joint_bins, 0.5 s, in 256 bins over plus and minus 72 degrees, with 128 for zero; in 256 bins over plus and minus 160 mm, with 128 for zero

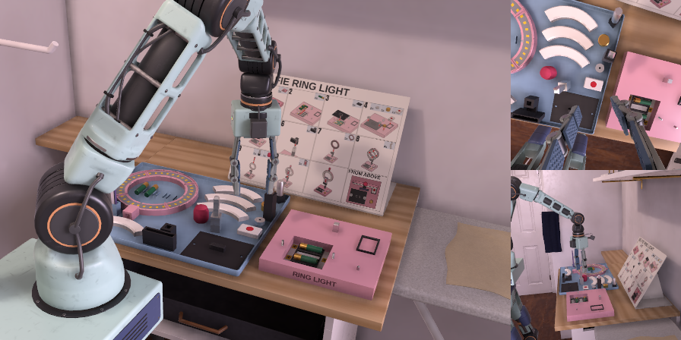R joints 51 30 51 107 -30 56 -19, 482 -92 147, 1 -2 -100, 53 -85 2, 57. Torso joints 438. Base. Camera -559 -526 754, 82 34 -45, 41 -91 5

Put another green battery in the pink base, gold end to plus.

104 137 135 121 120 134 117 106 128 128 128 128
